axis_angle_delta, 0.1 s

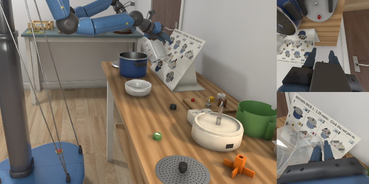R 691 -76 248, 83 27 -48, 52 -69 51, 13. L 596 318 241, 59 -18 -79, 30 95 0, 45. Base. Camera 226 -1372 488, 23 90 -37, 97 -22 5

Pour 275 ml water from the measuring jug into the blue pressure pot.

right position: 0.0 0.0 0.1; rotation: 0.87 0.49 0.00 0.2; gripper: 0.0
left position: 0.0 0.0 0.0
base: 0.0 0.0 0.0
